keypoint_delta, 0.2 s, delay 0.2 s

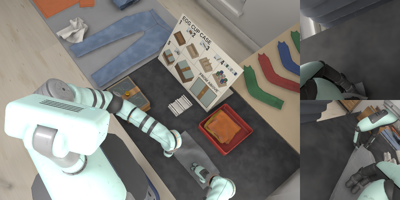R 213 1213 200, -2 100 3, -56 -4 83, 50, tips 13 7 104, 18 69 105, 3 69 105. L 98 1208 337, 30 77 57, 24 -64 73, 0, tips 13 -37 103, 18 -45 104, 3 -46 105. Base. Camera 1228, 0 90 43, 100 0 0

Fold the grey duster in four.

R501502499496499505501499498t501504500i500500500m500500500 L500503500500501499500501499t502488494i499508497m500504498 B500500500
